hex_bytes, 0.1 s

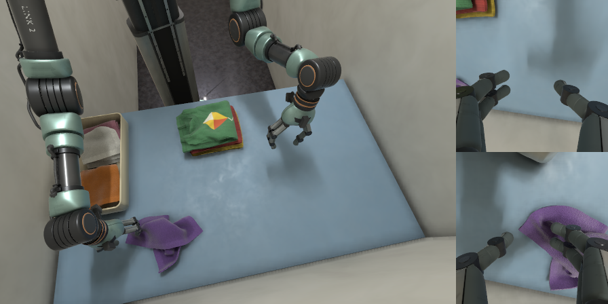R -317 711 27, 4 100 -2, 82 -2 56, 51, tips 0 -35 145, 12 34 147, -12 33 147. L 178 603 299, -12 96 -26, 98 16 11, 61, tips 0 39 146, 12 -38 147, -12 -38 147. Base. Camera 760, 0 92 40, 100 0 0

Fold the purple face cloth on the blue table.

7FE8047D780080080098C800800800800800800800800800800800800800800800848800800800800800800800800800800800800
